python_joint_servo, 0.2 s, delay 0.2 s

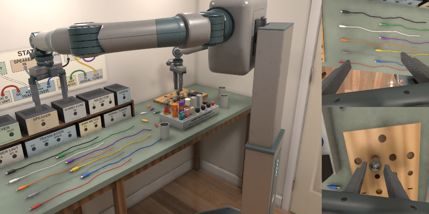R joints 49 58 -68 87 70 -75 -36, 573 -466 926, 0 0 -100, 89 -46 0, 44. L joints 91 58 -97 79 -88 84 -160, 653 501 1143, 0 0 -100, 0 -100 0, 128. Torso joints 922. Base. Camera -340 1255 1577, 49 -79 -37, -86 -51 -3
right.servo_j([0.854, 1.019, -1.182, 1.524, 1.220, -1.315, -0.621])
right.gripper.move(0.044)
left.servo_j([1.593, 1.018, -1.700, 1.376, -1.539, 1.463, -2.784])
left.gripper.move(0.128)
torso.move(0.922)
base.move(0.000, 0.000, 0.000)

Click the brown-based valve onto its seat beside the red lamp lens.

right.servo_j([0.814, 0.983, -1.191, 1.461, 1.194, -1.258, -0.641])
left.servo_j([1.593, 1.018, -1.700, 1.377, -1.539, 1.463, -2.784])
